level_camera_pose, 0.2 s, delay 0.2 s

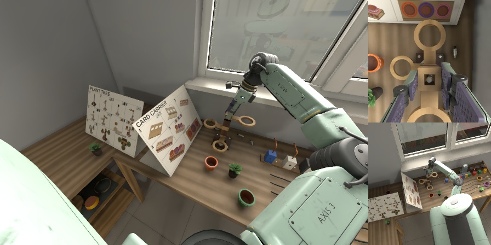R 227 365 514, -23 97 11, 43 0 90, 33. Base. Camera 573, 0 64 77, 100 0 0
R557591378477597511543500590033 B500500500

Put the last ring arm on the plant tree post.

R557594378476597511543500590024
